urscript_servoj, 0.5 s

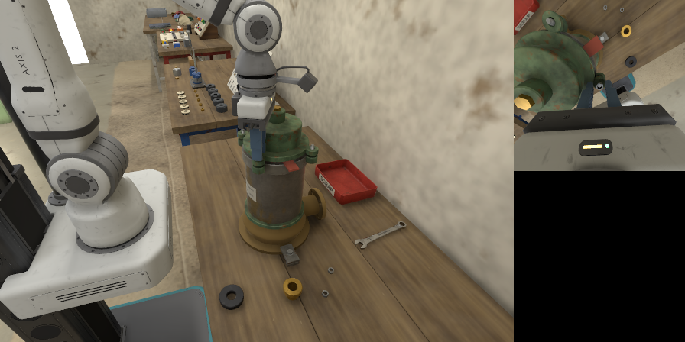R joints 10 -6 128 0 58 17, 384 -57 297, 0 1 -100, -46 -89 -1, 22. Torso joints 434. Base. Camera 260 -515 582, 21 79 -58, 96 -26 -2
servoj([0.1781, -0.1047, 2.2388, 0.0066, 1.0062, 0.3000])
rq_move(204)
set_torso([0.434])
set_base([0.000, 0.000, 0.0000])

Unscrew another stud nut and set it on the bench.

servoj([0.1793, -0.1045, 2.2391, 0.0077, 1.0076, 1.4911])
